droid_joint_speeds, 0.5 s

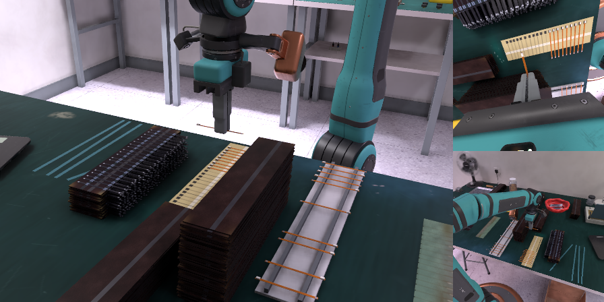R joints 21 -11 117 1 73 -108, 506 -168 146, 1 1 -100, -100 6 0, 2. Camera 1165 100 470, -82 -33 -47, -37 93 1

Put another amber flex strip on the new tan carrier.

[0.15, -0.04, 0.40, 0.00, -0.36, -0.15, 1.00]
